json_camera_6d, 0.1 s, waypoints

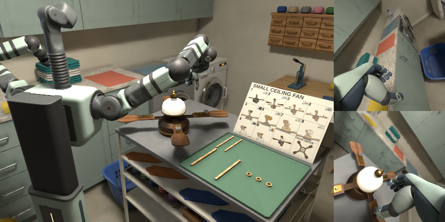R 129 -128 1268, 1 91 42, -53 -35 77, 60, tips 13 3 104, 18 76 106, 3 76 105, -10 76 102. L -640 -193 1465, 1 91 42, -10 42 -90, 48, tips 13 -9 104, 17 -70 106, 4 -70 105, -10 -71 103. Base. Camera 712, -1 -91 -42
{"right": {"position": [0.129, -0.128, 1.268], "rotation": [-0.848, 0.228, -0.479, -0.530, -0.351, 0.772], "gripper": 0.060, "thumb": [0.013, 0.003, 0.104], "index": [0.018, 0.076, 0.106], "middle": [0.003, 0.076, 0.105], "ring": [-0.010, 0.076, 0.102]}, "left": {"position": [-0.640, -0.193, 1.465], "rotation": [0.995, 0.030, -0.097, -0.101, 0.420, -0.902], "gripper": 0.048, "thumb": [0.013, -0.009, 0.104], "index": [0.017, -0.070, 0.106], "middle": [0.004, -0.070, 0.105], "ring": [-0.010, -0.071, 0.103]}, "base": [0.000, 0.000, 0.000]}

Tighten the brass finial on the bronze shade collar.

{"done": true}
